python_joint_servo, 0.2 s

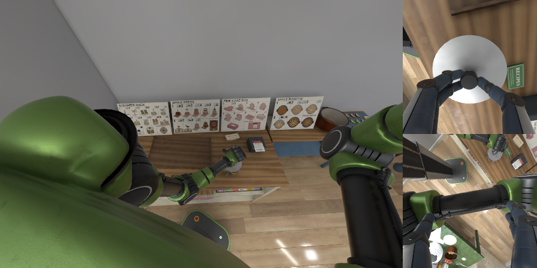R joints -4 76 129 -3 115 2, 274 -203 1613, 0 0 -100, 100 0 0, 126, tips 0 -75 146, 12 74 147, -12 74 147. L joints -21 10 77 -27 -57 -135, 564 79 922, -1 0 -100, 96 27 -1, 21, tips 0 20 145, 12 -19 146, -12 -18 146. Torso joints 823. Base. Head 33 54. Camera 96 39 1819, 49 32 -81, 54 -84 0
right.servo_j([-0.068, 1.328, 2.256, -0.048, 2.002, 0.032])
right.gripper.move(0.126)
right.move_thumb(0.000, -0.075, 0.146)
right.move_index(0.012, 0.074, 0.147)
right.move_middle(-0.012, 0.074, 0.147)
left.servo_j([-0.367, 0.181, 1.338, -0.469, -0.989, -2.349])
left.gripper.move(0.021)
left.move_thumb(0.000, 0.020, 0.145)
left.move_index(0.012, -0.019, 0.146)
left.move_middle(-0.012, -0.018, 0.146)
torso.move(0.823)
base.move(0.000, 0.000, 0.000)
head.move(0.576, 0.942)

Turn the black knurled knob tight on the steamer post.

left.servo_j([-0.325, 0.145, 1.381, -0.249, -0.856, -2.752])
left.gripper.move(0.007)
left.move_thumb(0.000, 0.002, 0.137)
left.move_index(0.012, -0.004, 0.141)
left.move_middle(-0.012, -0.005, 0.141)
